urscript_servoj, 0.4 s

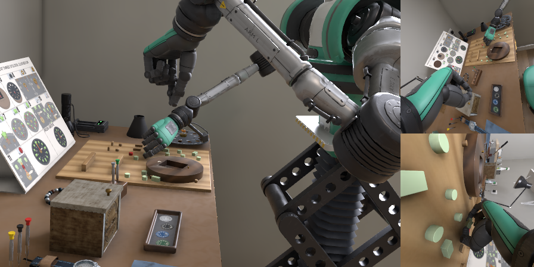R joints 29 68 -61 102 110 -9 -115, 489 -238 792, 74 -3 -68, 5 100 1, 7, tips 18 31 106, 18 60 109, 7 45 63, -10 42 56, -22 42 51. L joints 26 58 -1 124 87 -89 -15, 402 234 1062, 0 0 -100, -57 82 0, 0, tips 14 -41 123, 18 -52 126, 6 -44 68, -10 -42 60, -21 -40 54. Torso joints 291. Base. Camera 386 1011 1206, -5 -97 -26, -99 3 10
servoj([0.5128, 1.1814, -1.0686, 1.7762, 1.9257, -0.1548, -2.0070]) # right
rq_move(238) # right
set_thumb([0.018, 0.031, 0.106]) # right
set_index([0.018, 0.060, 0.109]) # right
set_middle([0.007, 0.045, 0.063]) # right
set_ring([-0.010, 0.042, 0.056]) # right
set_little([-0.022, 0.042, 0.051]) # right
servoj([0.4559, 1.0100, -0.0251, 2.1691, 1.5105, -1.5568, -0.2692]) # left
rq_move(255) # left
set_thumb([0.014, -0.041, 0.123]) # left
set_index([0.018, -0.052, 0.126]) # left
set_middle([0.006, -0.044, 0.068]) # left
set_ring([-0.010, -0.042, 0.060]) # left
set_little([-0.021, -0.040, 0.054]) # left
set_torso([0.291])
set_base([0.000, 0.000, 0.0000])

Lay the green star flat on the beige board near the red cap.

servoj([0.5284, 1.1914, -1.0819, 1.7866, 1.9115, -0.1525, -1.9829]) # right
rq_move(189) # right
set_thumb([0.017, 0.019, 0.107]) # right
set_index([0.016, 0.077, 0.107]) # right
set_middle([0.007, 0.043, 0.070]) # right
set_ring([-0.010, 0.040, 0.061]) # right
set_little([-0.022, 0.041, 0.055]) # right
set_thumb([0.015, -0.043, 0.122]) # left
set_index([0.019, -0.049, 0.125]) # left
set_base([0.000, 0.000, 0.0002])
